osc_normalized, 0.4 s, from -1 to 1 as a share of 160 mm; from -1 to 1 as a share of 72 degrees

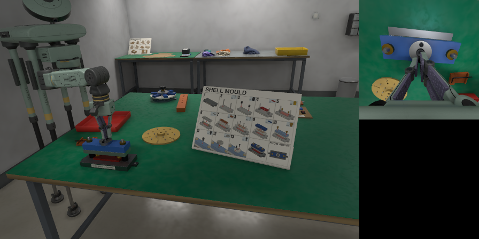R 833 -257 130, 0 0 -100, -90 -43 0, 4. Base. Camera 1608 -820 552, -53 75 -38, 83 56 -5

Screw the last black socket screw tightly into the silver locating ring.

[-0.004, -0.008, -0.001, -0.001, 0.000, -0.661, 1.00, 0.000, 0.000, 0.000]
